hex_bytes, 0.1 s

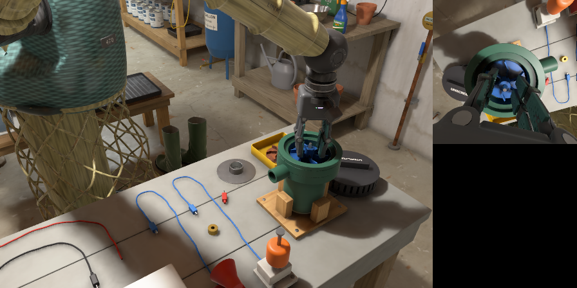R 210 485 678, 0 100 0, -100 0 8, 39. Camera 688, -1 57 82, 100 3 0

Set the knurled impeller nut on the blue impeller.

8028007CF800800800A60
